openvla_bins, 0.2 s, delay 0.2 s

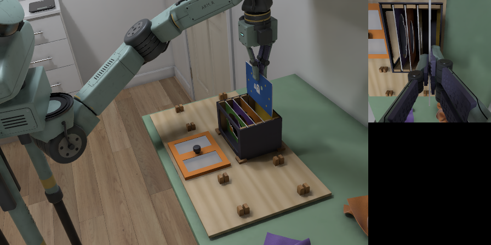R 198 -131 1038, 13 82 57, 94 -28 19, 1. Camera 724, -12 -82 -56

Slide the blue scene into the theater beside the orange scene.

130 138 136 128 128 128 0
